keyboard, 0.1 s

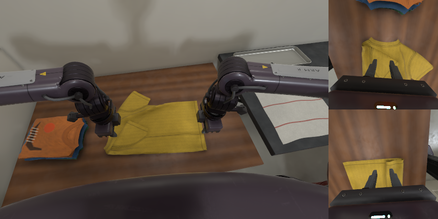R 160 542 257, -1 100 7, 6 7 -100, 35. L -199 542 242, -1 100 7, -7 -7 100, 36. Base. Camera 632, 0 85 53, 100 0 0

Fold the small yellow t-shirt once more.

R> f1 w9 k1 L> d2 w14
